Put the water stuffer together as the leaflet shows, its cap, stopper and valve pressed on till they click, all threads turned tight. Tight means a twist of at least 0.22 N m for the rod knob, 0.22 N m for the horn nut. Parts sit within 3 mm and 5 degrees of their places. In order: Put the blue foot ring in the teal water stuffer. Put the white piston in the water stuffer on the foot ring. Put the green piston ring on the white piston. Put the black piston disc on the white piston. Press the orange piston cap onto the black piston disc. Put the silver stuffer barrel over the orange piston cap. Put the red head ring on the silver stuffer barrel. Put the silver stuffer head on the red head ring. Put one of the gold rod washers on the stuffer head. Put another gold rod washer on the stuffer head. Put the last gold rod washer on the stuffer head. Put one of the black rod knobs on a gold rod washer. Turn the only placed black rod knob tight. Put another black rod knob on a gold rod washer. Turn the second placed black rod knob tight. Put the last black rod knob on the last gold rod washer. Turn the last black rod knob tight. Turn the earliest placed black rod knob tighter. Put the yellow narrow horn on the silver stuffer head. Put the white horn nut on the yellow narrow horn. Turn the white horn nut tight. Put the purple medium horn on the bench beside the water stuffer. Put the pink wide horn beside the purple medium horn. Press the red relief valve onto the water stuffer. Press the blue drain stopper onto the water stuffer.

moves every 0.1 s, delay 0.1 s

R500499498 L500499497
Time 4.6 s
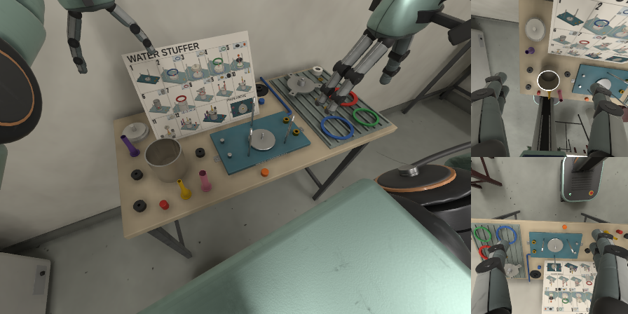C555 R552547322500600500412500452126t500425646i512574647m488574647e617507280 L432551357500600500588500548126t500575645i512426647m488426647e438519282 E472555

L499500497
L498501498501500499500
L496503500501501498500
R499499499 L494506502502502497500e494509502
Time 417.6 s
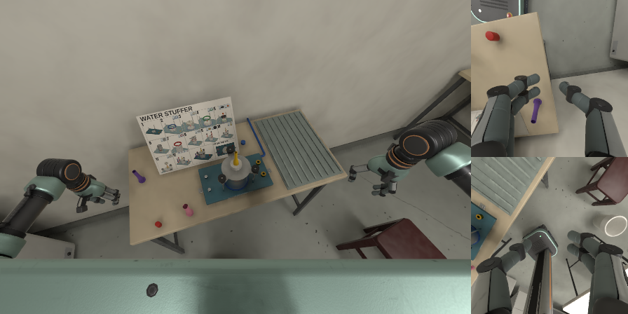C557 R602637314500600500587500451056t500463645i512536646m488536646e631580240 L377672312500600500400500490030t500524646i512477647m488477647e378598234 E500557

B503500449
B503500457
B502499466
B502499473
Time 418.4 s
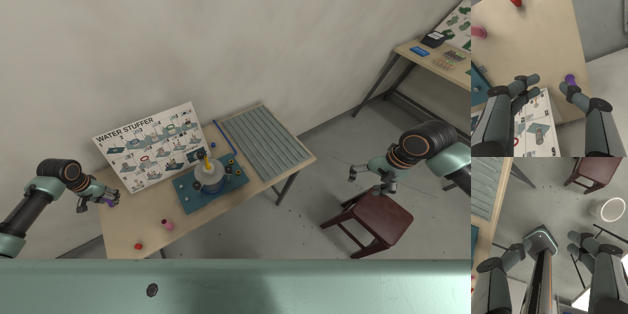C557 R602637314500600500587500451056t500463645i512536646m488536646e631580240 L377672312500600500400500490030t500524646i512477647m488477647e378598234 E500557

hold
hold
hold
L486502506
L470504513
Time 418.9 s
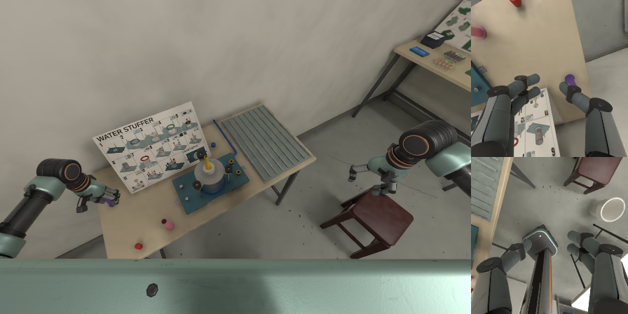C557 R602637314500600500587500451056t500463645i512536646m488536646e631581240 L377672312500600500400500490030t500524646i512477647m488477647e378598234 E500557

L460506519
L457508520
L468511515
L483513508
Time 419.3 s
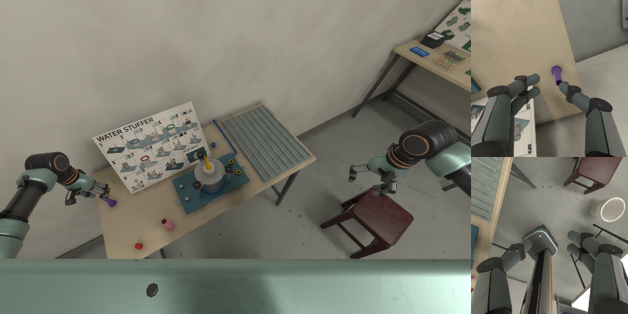C557 R602637314500600500587500451056t500463645i512536646m488536646e631581240 L361675320501600500400501490030t500524646i512477647m488477647e380600245 E500557

L493511502
L498506499
hold
hold
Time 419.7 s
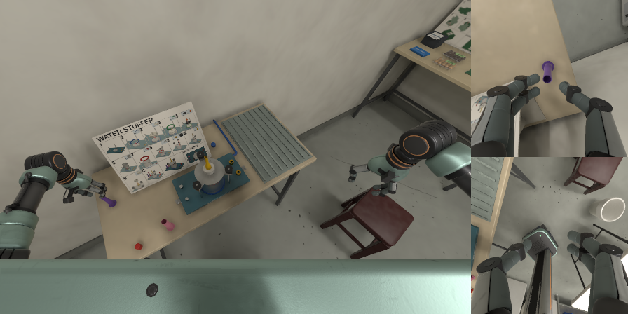C557 R602637314500600500587500451056t500463645i512536646m488536646e631580240 L356680322500600500400500490030t500524646i512477647m488477647e383602250 E500557

hold
hold
L502511500
L502522500
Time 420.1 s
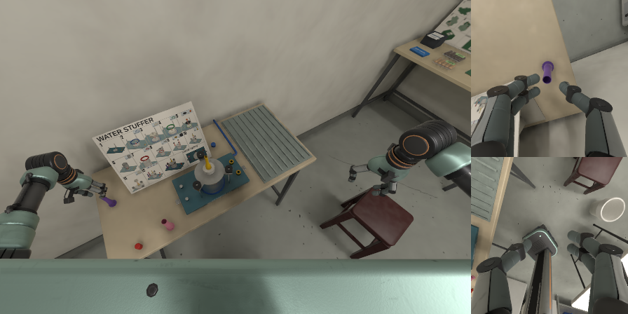C557 R602637314500600500587500451056t500463645i512536646m488536646e631580240 L356680322500600500400500490030t500524646i512477647m488477647e383602250 E500557

L501526500
L500526500
L500527499
L500526499
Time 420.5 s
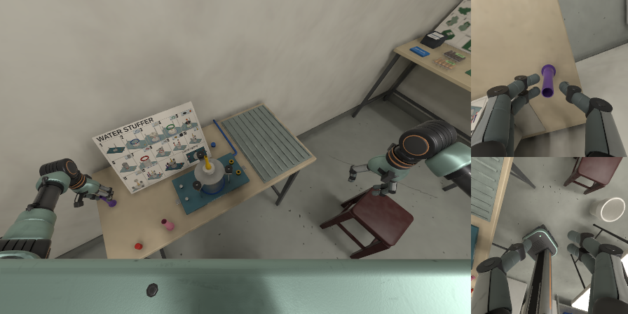C557 R602637314500600500587500451056t500463645i512536646m488536646e631580240 L357692322500600500400500490030t500524646i512477647m488477647e388605255 E500557

L500524499
L501522499
L501515499
L500507499
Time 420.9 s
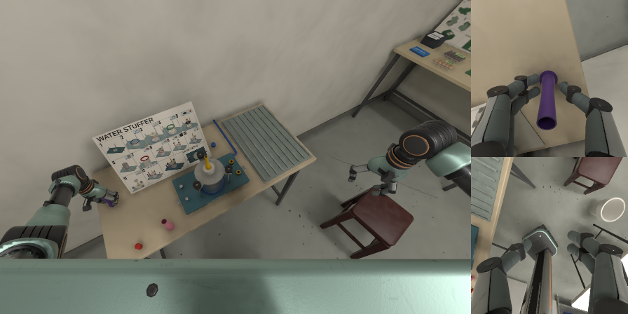C557 R602637314500600500587500451056t500463645i512536646m488536646e631580240 L357703322500600500400500490030t500524646i512477647m488477647e394607263 E500557

hold
hold
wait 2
Lt500495500i500505500m500505500
Lt500494500m500506500
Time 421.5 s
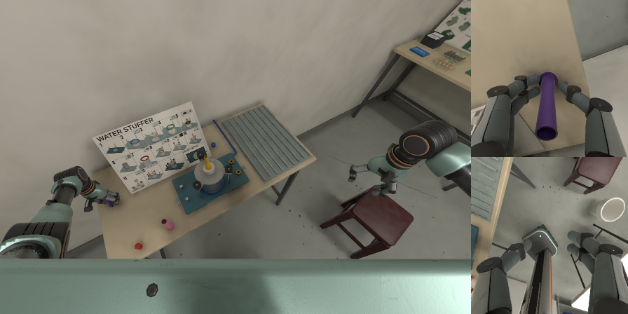C557 R602637314500600500587500451056t500463645i512536646m488536646e631580240 L357704322500600500400500490030t500524646i512477647m488477647e394607264 E500557

Lt500494500i500506500
Lt500494500i500506500m500506500
Lt500494500i500506500m500506500
Lt500499500i500501500m500506500
